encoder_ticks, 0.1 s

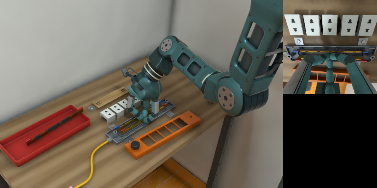R joints 13 -1 91 40 -81 102, 396 1 23, 0 1 -100, -46 -89 -1, 2, tips 0 -8 151, 7 4 150, -11 6 153. Torso joints 734. Base. Camera -174 577 733, 57 -56 -61, -67 -74 5
2193,2037,3088,2500,1125,3204,2,0,-8,151,7,4,150,-11,6,153,734,0,0,2048

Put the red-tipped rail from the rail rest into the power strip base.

2193,2038,3080,2500,1131,3199,0,0,-5,149,2,1,147,-1,0,147,734,0,0,2048
